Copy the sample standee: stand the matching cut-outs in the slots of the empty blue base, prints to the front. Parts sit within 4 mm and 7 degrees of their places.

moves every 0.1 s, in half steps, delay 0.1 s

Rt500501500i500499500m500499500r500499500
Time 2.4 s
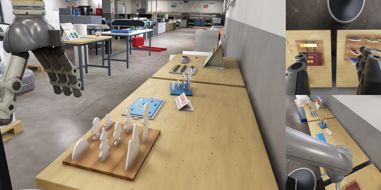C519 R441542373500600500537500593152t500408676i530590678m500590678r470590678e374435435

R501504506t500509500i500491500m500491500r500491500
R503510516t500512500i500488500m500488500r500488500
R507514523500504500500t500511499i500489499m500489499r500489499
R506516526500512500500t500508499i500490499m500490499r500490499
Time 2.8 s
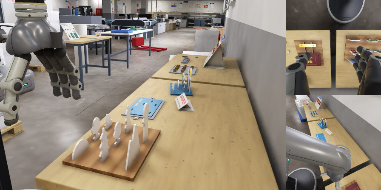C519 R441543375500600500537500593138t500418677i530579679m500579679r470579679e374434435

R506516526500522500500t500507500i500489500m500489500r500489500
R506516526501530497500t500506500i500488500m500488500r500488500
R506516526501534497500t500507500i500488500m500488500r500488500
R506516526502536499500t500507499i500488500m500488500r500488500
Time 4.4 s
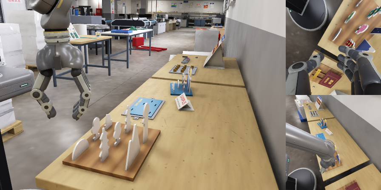C519 R447558398504600499598496518039t500460676i530523678m500523678r470523678e374433442

R506516526502536499500t500513500i500498500m500498500r500498500
R507518523499534498500t500505500i500499500m500499500r500499500
R505518524499534498500t500503499i500497499m500497499r500497499
R505518524501534497500t500504500i500499500m500499500r500499500
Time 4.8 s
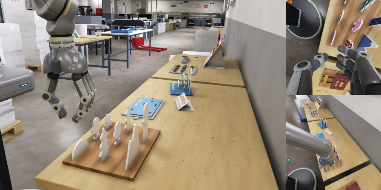C519 R448562404505600498599495491026t500472676i530521678m500521678r470521678e375434443

R505518524502532499500t500503499i500499500m500499500r500499500
R505520524502528499500t500505499i500498500m500498500r500498500
R505522524501518497500t500503500i500501500m500501500r500501500
R504524522t500502500i500500499m500500499r500500499
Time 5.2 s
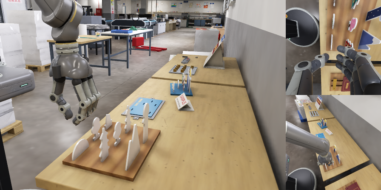C519 R449566409506600498595494468020t500475675i530519678m500519678r470519678e377434444

R503526516500500500500t500504499i500499499m500499499r500499499
R502524508t500501500i500501500m500501500r500501500
R502516504500500500500
hold
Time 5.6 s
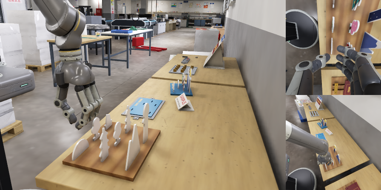C519 R450572412505600498594494467018t500478675i530519677m500519677r470519677e380435444

Ri500501501m500501501r500501501
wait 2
R498506501
R496518502
R495540503
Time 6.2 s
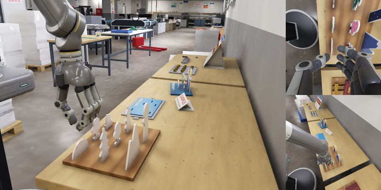C519 R450572412506600498594494467020t500477675i530521678m500521678r470521678e381435444

R496564500
R497572499
R500568500
R498552501
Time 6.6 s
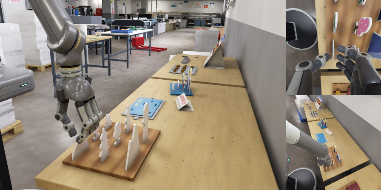C519 R449585412505600498594494467020t500477675i530521678m500521678r470521678e389439441

R498534501
R500518500
hold
R500500500
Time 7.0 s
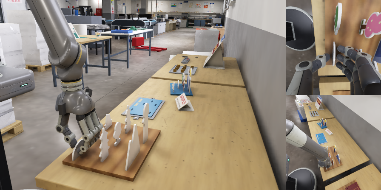C519 R449593413505600498594494467020t500477675i530521678m500521678r470521678e395442438

hold
hold
Rt500506499m500494498
hold
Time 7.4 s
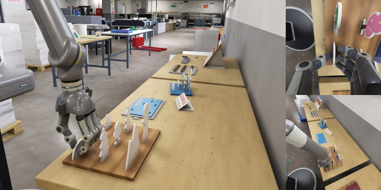C519 R449593413506600498594494467020t500478675i530521678m500521678r470521678e395442438

Rt500506499m500495498
Rt500506499m500495498
Rt500506499m500495498
Rt500506499m500495498
